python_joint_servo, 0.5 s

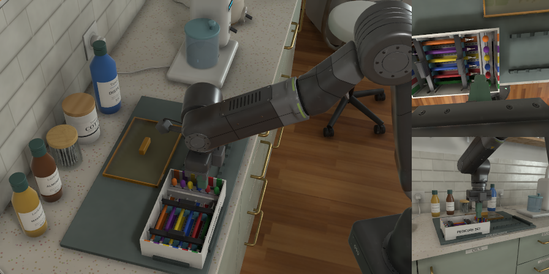R joints 16 34 84 0 63 10, 518 -200 92, 0 0 -100, -44 -90 0, 0. Torso joints 441. Base. Camera 664 570 1007, -14 -70 -70, -98 19 0
arm.servo_j([0.280, 0.591, 1.459, 0.000, 1.091, 0.180])
arm.gripper.move(0.000)
torso.move(0.441)
base.move(0.000, 0.000, 0.000)

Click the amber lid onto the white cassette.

arm.servo_j([0.298, 0.586, 1.483, 0.000, 1.074, 0.161])
